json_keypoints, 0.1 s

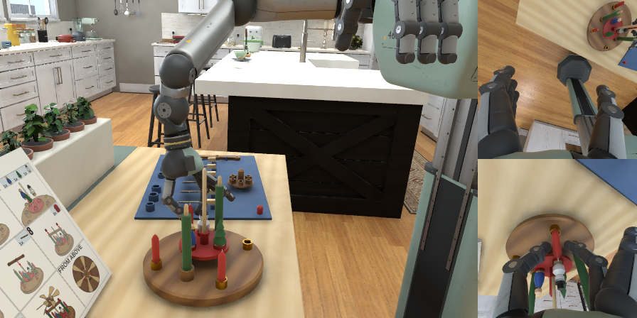R 567 -98 85, -13 20 -97, -95 -30 7, 20, tips 0 -20 145, 23 100 131, 0 18 147, -23 98 133. L 418 301 479, 0 0 -100, 0 -100 0, 126, tips 0 76 145, 23 -74 147, 0 -74 147, -23 -74 147. Base. Camera 683 680 493, -26 -90 -34, -96 27 3
{"right": {"points": [583.0, -121.3, 201.7, 586.3, -91.6, 83.7, 548.1, -103.8, 86.4], "thumb": [0.0, -19.8, 145.0], "index": [23.0, 100.1, 131.5], "middle": [0.0, 18.1, 146.7], "ring": [-23.0, 98.4, 132.5]}, "left": {"points": [418.0, 300.9, 598.5, 417.7, 227.8, 478.6, 417.6, 373.9, 478.5], "thumb": [0.0, 75.7, 144.9], "index": [23.0, -74.0, 146.6], "middle": [0.0, -74.0, 146.5], "ring": [-23.0, -74.0, 146.5]}, "base": [0.0, 0.0, 0.000]}

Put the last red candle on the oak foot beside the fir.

{"right": {"points": [583.2, -121.0, 211.8, 589.0, -90.5, 93.7, 545.9, -104.2, 96.7], "thumb": [0.0, -22.8, 145.0], "index": [23.0, 102.4, 128.9], "middle": [0.0, 21.1, 146.8], "ring": [-23.0, 101.9, 129.2]}, "left": {"points": [417.8, 300.7, 598.5, 417.7, 227.6, 478.5, 417.6, 373.7, 478.5]}}
